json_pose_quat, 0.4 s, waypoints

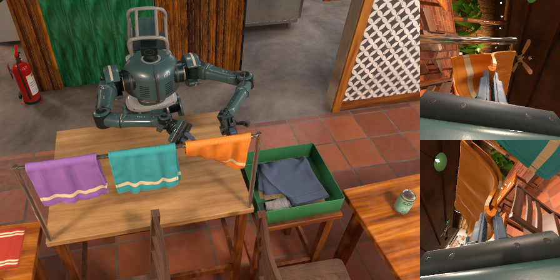R 694 40 1120, 93 35 10, 30 -60 -74, 13. L 713 215 1125, 94 -13 30, -32 -14 94, 5. Base. Camera 1802 -261 2242, -68 23 -69, 30 95 1
{"right": {"position": [0.694, 0.040, 1.120], "rotation": [0.416, -0.652, 0.161, -0.613], "gripper": 0.013}, "left": {"position": [0.713, 0.215, 1.125], "rotation": [0.557, 0.479, 0.344, 0.584], "gripper": 0.005}, "base": [0.000, 0.000, 0.000]}

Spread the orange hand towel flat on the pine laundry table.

{"left": {"rotation": [0.556, 0.480, 0.345, 0.584], "gripper": 0.000}}
